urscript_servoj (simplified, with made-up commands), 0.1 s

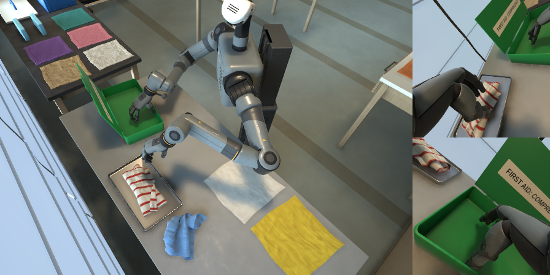R joints 38 28 -56 112 22 -77 45, 528 44 55, 1 0 -100, 88 47 1, 94, tips 17 -8 123, 28 100 125, 6 105 125, -18 105 121. L joints -27 66 30 140 64 -72 25, 433 382 173, 0 0 -100, -100 9 0, 33, tips 17 -22 123, 26 -71 124, 6 -71 125, -15 -72 121. Torso joints 631. Base. Camera 293 1003 1106, -7 -60 -80, -100 7 3
right: servoj([0.6653, 0.4919, -0.9699, 1.9594, 0.3861, -1.3431, 0.7903])
right: rq_move(6)
right: set_thumb([0.017, -0.008, 0.123])
right: set_index([0.028, 0.100, 0.125])
right: set_middle([0.006, 0.105, 0.125])
right: set_ring([-0.018, 0.105, 0.121])
left: servoj([-0.4710, 1.1583, 0.5244, 2.4437, 1.1146, -1.2626, 0.4283])
left: rq_move(168)
left: set_thumb([0.017, -0.022, 0.123])
left: set_index([0.026, -0.071, 0.124])
left: set_middle([0.006, -0.071, 0.125])
left: set_ring([-0.015, -0.072, 0.121])
set_torso([0.631])
set_base([0.000, 0.000, 0.0000])

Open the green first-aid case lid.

right: servoj([0.6531, 0.5024, -0.9707, 1.9842, 0.3837, -1.3544, 0.7938])
right: rq_move(2)
right: set_thumb([0.018, -0.026, 0.117])
right: set_index([0.029, 0.104, 0.124])
right: set_middle([0.006, 0.106, 0.125])
left: servoj([-0.4743, 1.1552, 0.5288, 2.4481, 1.1139, -1.2643, 0.4281])
left: set_index([0.025, -0.071, 0.124])
left: set_middle([0.006, -0.072, 0.125])
left: set_ring([-0.015, -0.073, 0.121])
set_base([0.000, 0.000, -0.0001])
